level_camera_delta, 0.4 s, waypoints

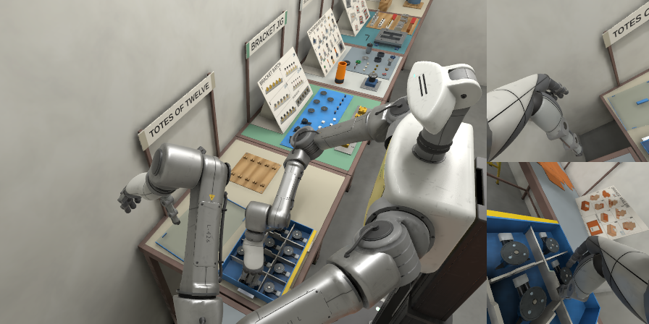R -9 1102 560, -23 97 -5, 2 -5 -100, 25, tips 14 22 134, 16 80 136, 7 47 78, -11 44 69. L -229 643 501, 0 100 0, 91 0 -41, 104, tips 9 10 133, 25 -112 135, 6 -113 135, -11 -113 131. Base. Camera 1133, -2 70 71, 100 3 0

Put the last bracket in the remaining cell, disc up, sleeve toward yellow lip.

R501479502500500500502t500498500i500501500m500501501r500500500 L500500501500500500500 B500501500
